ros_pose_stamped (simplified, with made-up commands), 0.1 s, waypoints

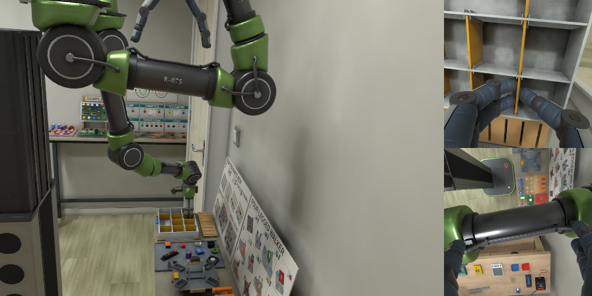R 275 -201 1619, 0 0 -100, 100 0 0, 126, tips 0 -75 146, 12 74 147, -12 74 147. L 411 486 835, 0 -9 -100, -1 100 -9, 2, tips 0 10 144, 12 -9 146, -12 -9 146. Base. Camera 235 -981 1625, 20 93 -30, 98 -18 8
right_pose: {position: {x: 0.2750, y: -0.2012, z: 1.6187}, orientation: {x: -0.707, y: -0.707, z: 0.002, w: 0.001}}
right_gripper: {position: 0.1261}
right_thumb: {thumb_x: 0.0000, thumb_y: -0.0748, thumb_z: 0.1456}
right_index: {index_x: 0.0115, index_y: 0.0736, index_z: 0.1467}
right_middle: {middle_x: -0.0115, middle_y: 0.0736, middle_z: 0.1467}
left_pose: {position: {x: 0.4114, y: 0.4856, z: 0.8347}, orientation: {x: -0.003, y: 0.999, z: -0.045, w: 0.001}}
left_gripper: {position: 0.0019}
left_thumb: {thumb_x: 0.0000, thumb_y: 0.0096, thumb_z: 0.1439}
left_index: {index_x: 0.0115, index_y: -0.0094, index_z: 0.1455}
left_middle: {middle_x: -0.0115, middle_y: -0.0093, middle_z: 0.1461}
base: {forward: 0.0000, left: 0.0000, turn_left: 0.000}

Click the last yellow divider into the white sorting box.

right_pose: {position: {x: 0.2738, y: -0.2020, z: 1.6182}, orientation: {x: -0.707, y: -0.707, z: 0.000, w: 0.000}}
left_pose: {position: {x: 0.4099, y: 0.4761, z: 0.8532}, orientation: {x: -0.003, y: 0.999, z: -0.042, w: 0.005}}
left_gripper: {position: 0.0061}
left_thumb: {thumb_x: 0.0000, thumb_y: 0.0113, thumb_z: 0.1438}
left_index: {index_x: 0.0115, index_y: -0.0108, index_z: 0.1455}
left_middle: {middle_x: -0.0115, middle_y: -0.0118, middle_z: 0.1461}
base: {forward: -0.0002, left: 0.0006, turn_left: 0.000}
